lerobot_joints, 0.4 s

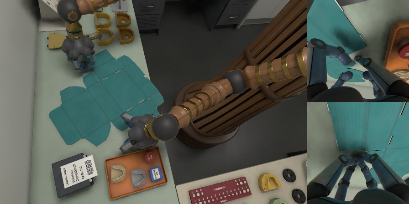R joints 15 60 -62 40 60 -76 -53, 889 -143 860, 7 20 -98, 31 93 21, 0, tips 0 -1 174, 13 0 180, 0 13 180, -14 0 180. L joints -47 25 67 101 -6 -100 -75, 697 222 855, 27 -21 -94, -55 77 -33, 12, tips 0 -3 177, 35 0 132, 0 -34 132, -34 0 132. Torso joints 439. Base. Camera 744 397 1624, -19 -37 -91, -97 20 12
{"right_j1.pos": 14.9, "right_j2.pos": 60.2, "right_j3.pos": -61.7, "right_j4.pos": 40.3, "right_j5.pos": 59.8, "right_j6.pos": -76.0, "right_j7.pos": -53.3, "right_grip.pos": 0, "right_thumb_x.pos": 0.0, "right_thumb_y.pos": -1.4, "right_thumb_z.pos": 173.6, "right_index_x.pos": 13.3, "right_index_y.pos": 0.0, "right_index_z.pos": 179.9, "right_middle_x.pos": 0.0, "right_middle_y.pos": 12.8, "right_middle_z.pos": 179.7, "right_ring_x.pos": -13.5, "right_ring_y.pos": -0.1, "right_ring_z.pos": 179.9, "left_j1.pos": -46.6, "left_j2.pos": 25.4, "left_j3.pos": 66.6, "left_j4.pos": 100.6, "left_j5.pos": -6.3, "left_j6.pos": -99.8, "left_j7.pos": -75.1, "left_grip.pos": 6, "left_thumb_x.pos": 0.0, "left_thumb_y.pos": -2.8, "left_thumb_z.pos": 177.1, "left_index_x.pos": 34.5, "left_index_y.pos": -0.3, "left_index_z.pos": 131.9, "left_middle_x.pos": 0.1, "left_middle_y.pos": -34.3, "left_middle_z.pos": 131.9, "left_ring_x.pos": -33.8, "left_ring_y.pos": -0.1, "left_ring_z.pos": 132.2, "t1.pos": 439.3, "forward.pos": 0.0, "left.pos": 0.0, "turn_left.pos": 0.0}

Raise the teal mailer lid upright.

{"right_j1.pos": 20.1, "right_j2.pos": 57.1, "right_j3.pos": -63.0, "right_j4.pos": 50.1, "right_j5.pos": 57.4, "right_j6.pos": -78.4, "right_j7.pos": -48.7, "right_grip.pos": 0, "right_thumb_x.pos": 0.0, "right_thumb_y.pos": -4.9, "right_thumb_z.pos": 176.0, "right_index_x.pos": -0.1, "right_index_y.pos": 0.5, "right_index_z.pos": 172.4, "right_middle_x.pos": 0.0, "right_middle_y.pos": 5.3, "right_middle_z.pos": 175.7, "right_ring_x.pos": 0.3, "right_ring_y.pos": -0.1, "right_ring_z.pos": 172.0, "left_j1.pos": -48.2, "left_j2.pos": 24.3, "left_j3.pos": 67.1, "left_j4.pos": 102.1, "left_j5.pos": -5.7, "left_j6.pos": -100.3, "left_j7.pos": -74.1, "left_grip.pos": 10, "left_thumb_x.pos": 0.0, "left_thumb_y.pos": 4.8, "left_thumb_z.pos": 181.5, "left_index_x.pos": 34.6, "left_index_y.pos": -0.4, "left_index_z.pos": 131.8, "left_middle_x.pos": 0.1, "left_middle_y.pos": -34.4, "left_middle_z.pos": 131.8, "left_ring_x.pos": -33.9, "left_ring_y.pos": -0.1, "left_ring_z.pos": 132.1, "t1.pos": 438.7, "forward.pos": 0.1, "left.pos": 0.0, "turn_left.pos": 0.0}
